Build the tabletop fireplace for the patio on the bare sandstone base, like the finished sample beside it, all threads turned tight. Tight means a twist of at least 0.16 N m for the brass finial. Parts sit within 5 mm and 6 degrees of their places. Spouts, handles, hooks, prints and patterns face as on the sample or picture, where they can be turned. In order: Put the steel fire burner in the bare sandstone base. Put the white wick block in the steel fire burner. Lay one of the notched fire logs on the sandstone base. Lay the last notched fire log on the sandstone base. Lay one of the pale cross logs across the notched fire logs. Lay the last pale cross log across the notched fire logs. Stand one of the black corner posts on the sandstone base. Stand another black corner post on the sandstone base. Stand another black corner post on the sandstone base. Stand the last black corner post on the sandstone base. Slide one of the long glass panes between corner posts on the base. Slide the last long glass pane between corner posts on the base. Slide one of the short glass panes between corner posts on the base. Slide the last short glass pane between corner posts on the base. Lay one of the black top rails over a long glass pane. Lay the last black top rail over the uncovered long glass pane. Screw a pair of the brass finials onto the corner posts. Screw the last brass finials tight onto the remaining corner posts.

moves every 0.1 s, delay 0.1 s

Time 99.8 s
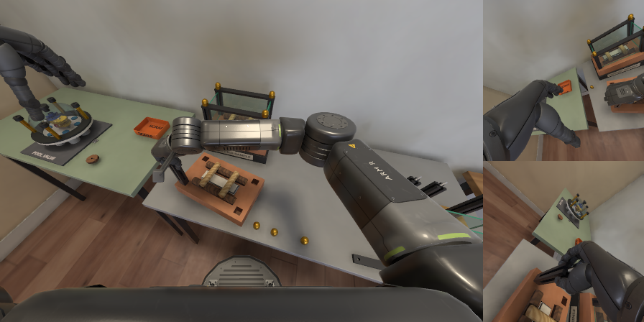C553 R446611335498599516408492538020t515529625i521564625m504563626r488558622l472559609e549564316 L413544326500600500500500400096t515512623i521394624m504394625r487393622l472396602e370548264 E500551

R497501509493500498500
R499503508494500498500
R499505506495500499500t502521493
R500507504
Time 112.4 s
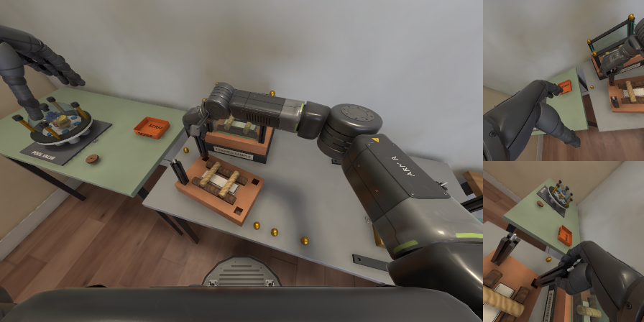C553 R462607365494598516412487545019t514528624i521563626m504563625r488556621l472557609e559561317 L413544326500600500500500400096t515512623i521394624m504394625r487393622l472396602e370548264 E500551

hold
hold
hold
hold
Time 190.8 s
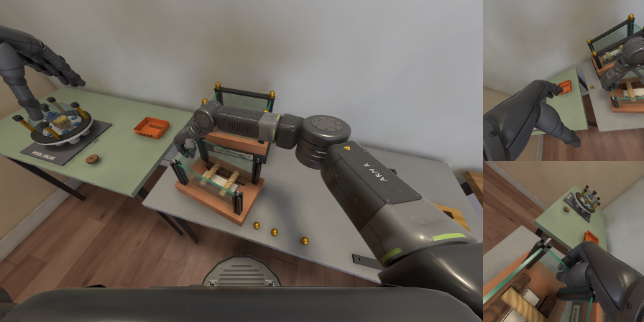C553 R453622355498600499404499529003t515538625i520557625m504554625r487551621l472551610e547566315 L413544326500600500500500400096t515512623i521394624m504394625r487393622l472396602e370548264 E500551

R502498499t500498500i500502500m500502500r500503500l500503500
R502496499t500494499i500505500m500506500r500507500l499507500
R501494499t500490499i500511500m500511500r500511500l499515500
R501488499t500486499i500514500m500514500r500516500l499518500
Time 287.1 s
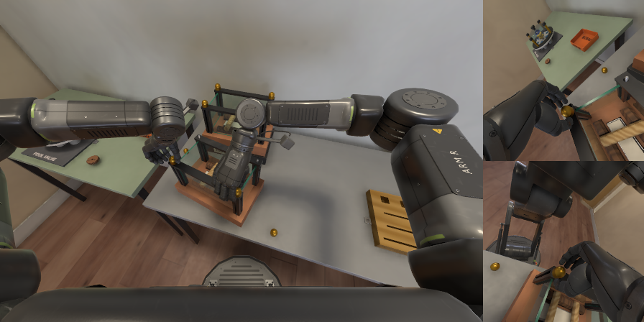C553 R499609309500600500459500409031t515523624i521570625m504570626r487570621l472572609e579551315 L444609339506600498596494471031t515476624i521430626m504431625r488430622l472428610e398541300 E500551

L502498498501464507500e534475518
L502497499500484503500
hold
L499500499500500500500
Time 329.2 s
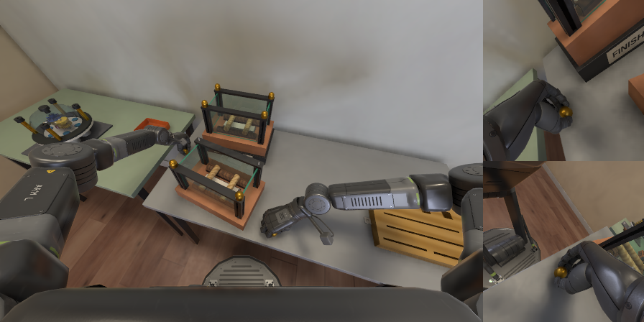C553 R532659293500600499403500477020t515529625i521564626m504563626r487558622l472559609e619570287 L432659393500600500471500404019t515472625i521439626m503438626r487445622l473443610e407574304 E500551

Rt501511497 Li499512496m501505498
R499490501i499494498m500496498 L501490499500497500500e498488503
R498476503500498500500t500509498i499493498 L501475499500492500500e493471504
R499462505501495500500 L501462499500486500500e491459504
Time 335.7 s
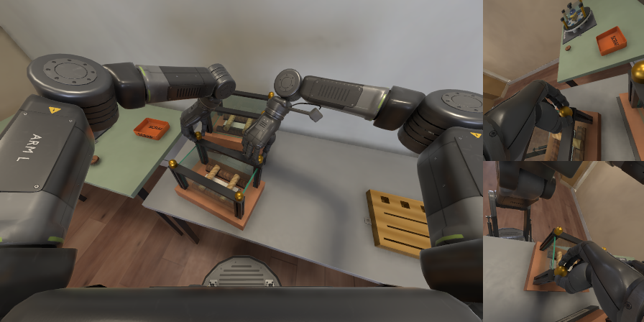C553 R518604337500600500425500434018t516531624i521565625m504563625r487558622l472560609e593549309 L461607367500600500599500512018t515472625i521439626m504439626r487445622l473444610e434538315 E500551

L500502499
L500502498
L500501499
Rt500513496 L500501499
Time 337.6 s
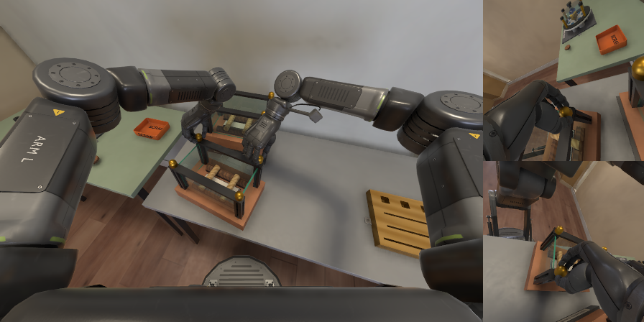C553 R518605337500600500425500434018t516531624i521565625m504563625r487558622l472560609e594549309 L461609367500600500599500512018t515472625i521440626m504439625r487445622l473444610e435539316 E500551

R500503499
R500502499
R500502499
R500501499
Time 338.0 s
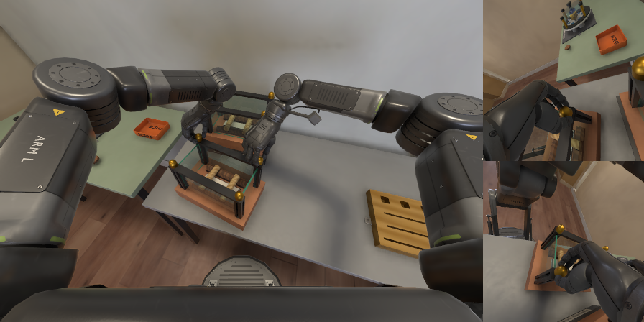C553 R518607337500600500425500434018t516531624i521565625m504563625r487558622l472560609e594550309 L461609367500600500599500512018t515472625i521440626m504439625r487445622l473444610e435539316 E500551

R500502499
R500502499
R500502499
R500501499
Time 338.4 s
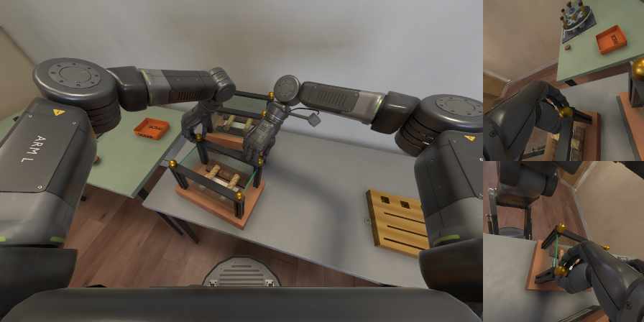C553 R518609337500600500425500434018t516531624i521565625m504564625r487558622l472560609e593551309 L461609367500600500599500512018t515472625i521440626m504439625r487445622l473444610e435539316 E500551

R500501498
R500502498
R500499499
hold
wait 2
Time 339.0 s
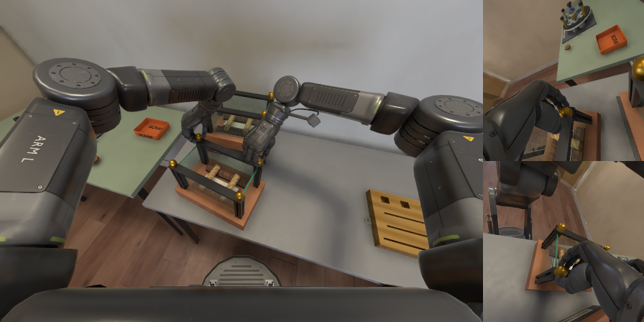C553 R518609337500600500425500434018t515531624i521565625m504563625r487558622l472560609e593551309 L461609367500600500599500512018t515472625i521440626m504439625r487445622l473444610e435539316 E500551

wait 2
R500499498500507500500 L500499499500507500500
R500499498500516500500t501516495i499490498 L500499499500516500500t501482495m500505498
R500500498500534500500 L501499499500534500500
R500500498501549500500e533487480 L501499499500549500500e469484490
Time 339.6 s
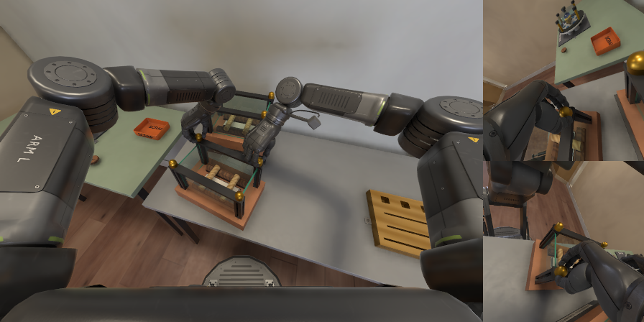C553 R518609337500600500415500447018t515531624i521565625m504564625r487558622l472560609e599551306 L461609367500600500600500496018t515472625i521440626m504439625r487445622l473444610e430537315 E500551

R500500498501550500500 L501499498500549500500t501482495i499513496
R499500498500543500500e517473486 L501499498500543499500
R499500498500538501500 L501499499500538499500
R499500499500535500500 L500500499500535500500e473495488
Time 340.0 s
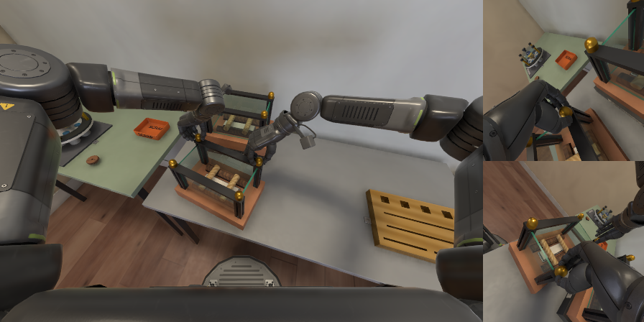C553 R518609337500600500400500510018t515531624i521564626m504564625r487558622l472560609e608540300 L462609368500600499576500435018t515472625i521440626m503439625r487445622l473444610e417533310 E500551

R499500498500533500500e500479496 L500499499500532500500
R499500498500531500500e502497498 L500499498500530499500
R499500498500531500500e504515500 L500499498500530499500
R499500499500535500500e501523504 L501499498500534500500e475499485
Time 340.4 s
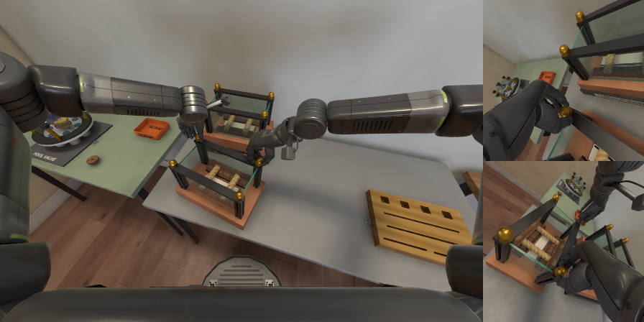C553 R517609336500600500416500553018t514531624i521564626m504564625r487558622l472560609e609538299 L462609367500600499539500408017t515472625i521440626m503439625r487445622l473444610e407532305 E500551

R499500500500541500500 L501499498500539500500
R499500500500543500500t504516495i500490497 L500499498500542500500
R499500500500541500500 L499499498500539499500e483498487
R499500499500536499500 L499500498500535499500
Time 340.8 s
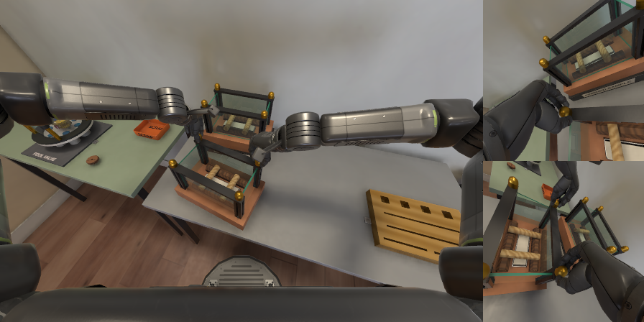C553 R517609337499600500457500590018t515531624i521564626m504564625r487558622l472560609e604543303 L462609367499600500484499401017t515472625i521440626m503439625r487445622l473444610e398532299 E500551

R499500499500534499500 L500500498500533500500
R499500500500533499500e470502517 L500499498500532500500e495503497
R500500500500532499500 L500499499500531500500e490521497
R500500500499532499500 L500499499501531500500e488536498
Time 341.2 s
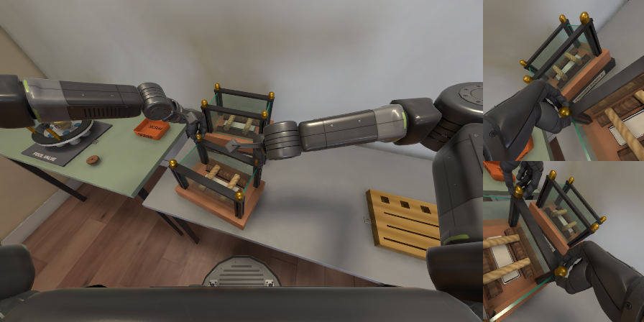C553 R517609337499600501503499600018t515531624i522564626m504564625r487558622l472560609e593544310 L462609367500600499441499419018t515472625i521440626m503439625r487445622l473444610e394535297 E500551

R500500499499532499500 L499499498500532500500e491543500
R500500499499535500500 L500499498500535500500e499543503
R500500499500541500500e462495510 L500499499500541500500e509548508
R500500500500545499500e457480509 L500499498501546500500e521544516
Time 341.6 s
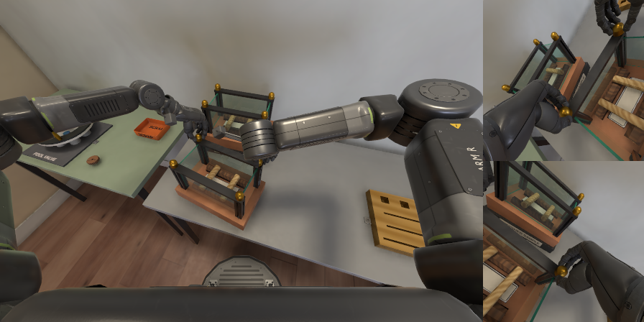C553 R517609337499600500549500587018t515531624i522564626m504564625r487558622l472560609e580545315 L462609366500600499411500455017t515472625i521440626m503439625r487445622l473444610e394553298 E500551

R501500500499551499500e455476506 L498499498501552500500t499482495
R501500500499554500500e458478503 L499500499501554500500
R501499499499538500500 L501499499500538500500
R501499499499517500500e488493500 L501499499500517501500
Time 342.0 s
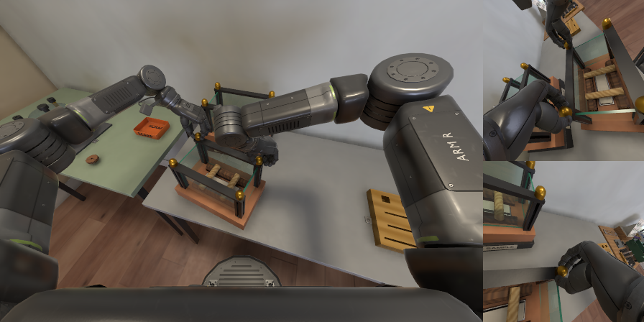C553 R517608338500600501591500542018t515531624i522564626m504564625r487558622l472560609e567537316 L462608366501600500401501516017t514471625i521440626m503439625r487445622l473444610e404559305 E500551

L501499499
hold
hold
Rm500495499 Lt501484495
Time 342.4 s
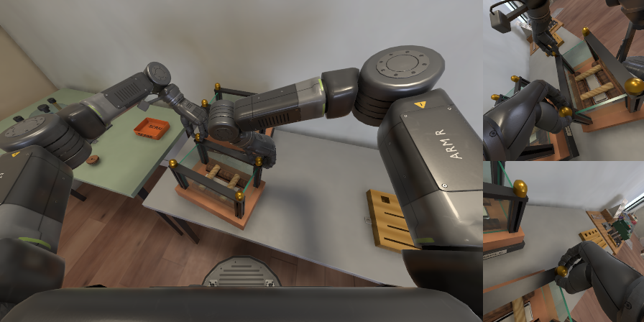C553 R517609337500600500596500528018t515531624i522564626m504564625r487558622l472560609e564535316 L462609366500600500405501531017t514471625i521440626m503439625r487445622l473444610e408559307 E500551

R502498498500499500500t501507498i499495498m500498499 L500498501501499501500t500492498i500506498m501503499
R504497497500496500500t500499500i500501500m500500499 L500496502501496501500t500501500i500499500m500499500
R503497497500487500500m500501500r500501500l500501500 L500496502500486500500r500499500l500499500
R502497498500476500500t500498500i500501500m500502500r500502500l500502500 L500497500500475500500t500501500i499499500m500498500r500498500l500498500
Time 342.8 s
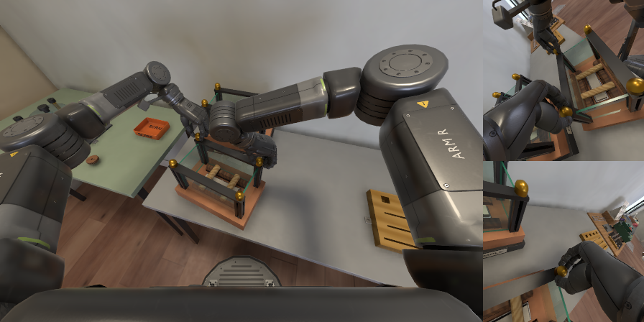C553 R517608337500600500594500535021t516529624i522566626m504565625r487558622l472560609e566534315 L462608366500600500403500523021t514473625i521438626m503437626r487445622l473443610e406559306 E500551

R502498499500462500500i500502500m500503500r500503500l500503500 L500498498500462500500t500501500i500499500m500498500r500497500l500497500
R502498499500452500500t500497500i500503500m500504500r500504500l500504500e529487493 L501498498500452500500t500503500i500498500m500497500r500496500l500496500e465491476
R502498499500451500500t499495500i500504500m500504500r500510500l500510500 L502498499500451500500t501506500i500491499m500494500r500491500l500490500
R502499499500457501500i500502500r500509500 L502498499500457500500t501503499i500491498r500491500
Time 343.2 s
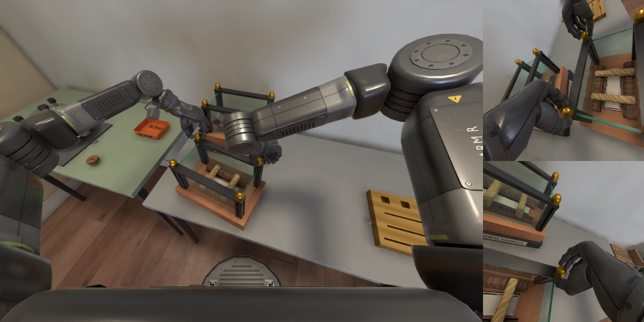C553 R518608337500600500563500578026t516527624i522568626m504568625r487562622l472564609e573531314 L462608367499600500405499470025t514475625i521436627m503435626r487442622l473440610e397558300 E500551

R502500500500461501500t500498500m500501500e533495489 L502499499500461500500t501500500r500490500l500492500
R501500500500461500500 L502499499500462500500i500499500m501499500r500493500l500494500
R500499500500459500500 L501498499500462499500i500502500e496483497
R501499499500459500500e535499484 L501499499500462499500
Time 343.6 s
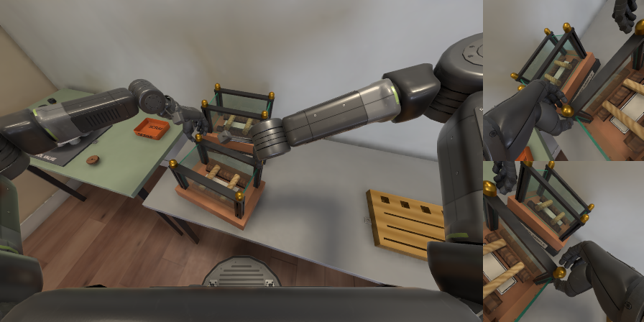C553 R518608337500600500509500600031t515524624i522570626m504570625r487570622l472572609e587529309 L462608367499600499435499424033t515477625i521428625m504430626r487431622l473430610e390553295 E500551

R502499499500456501500 L501499499500459500500
R501497500500453501500e532494481 L502497500501456500500
R501501500500457501500 L501500500500460500500
R500499500500466501500e509489490 L501499500500469500500
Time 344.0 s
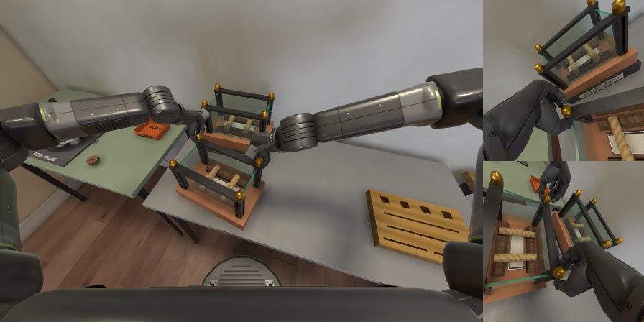C553 R517608337500600499448501585031t515524624i522570626m504570625r487570622l472572609e600528303 L462608367500600500488500401031t515476625i521430625m504430626r487430622l473428610e392548297 E500551

R500499500500474500500e499483494 L500499500500476501500
R499498499500476500500 L499499499500478501500
R500499499500477500500 L499499499500479500500
R500498500501476500500e505511501 L500498499500478500500
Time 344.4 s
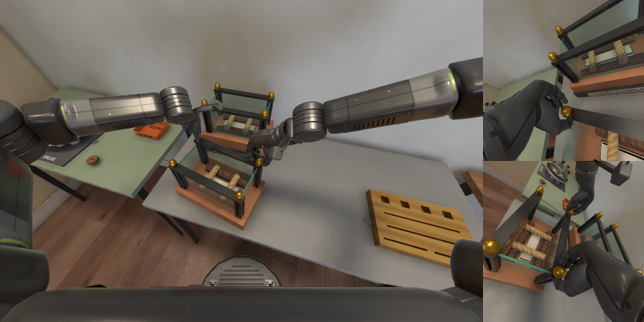C553 R518608337500600499417501556031t515524624i522570626m504570625r487570622l472572609e601521299 L461608367500600500526500404031t515476625i521430625m504430626r487430622l473428610e400548303 E500551

R500499500501475500500e516533502 L501499499500477500500
R501500499500474500500e518547503 L502499499500477500500
R501500499500473501500e512549504 L501500499500477500500
R500499499500471501500e505546505 L500499499500475501500
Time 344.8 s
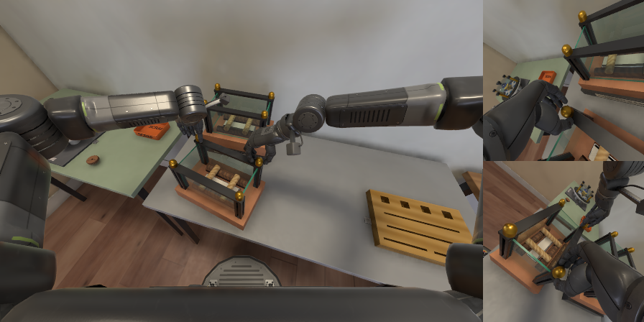C553 R517608338500600500404500528031t515524624i522570626m504570625r487570622l472572609e606533300 L462608367500600500553500415031t515476625i521430625m504430626r487430622l473428610e405549306 E500551

R499499499500462500500e493548510 L499499499499467500500
R499499498500452499500 L500500498499457500500e536503516
R499499499500445500500 L500499499500451500500e542489516
R499499499501443500500 L500500499500448501500
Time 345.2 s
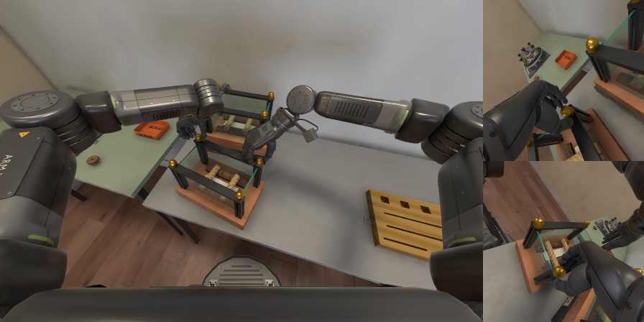C553 R517608338501600500405500470031t515524624i522570626m504570625r487570622l472572609e604551304 L462609367501600499588499453031t515476625i521430625m504430626r487430622l473428610e416550312 E500551

R499499498501459500500e473506513 L499498499500447501500e547477511
R499499498500482500500 L499500498500448500500e544482508
L499494500502463500500
L501497498500484500500
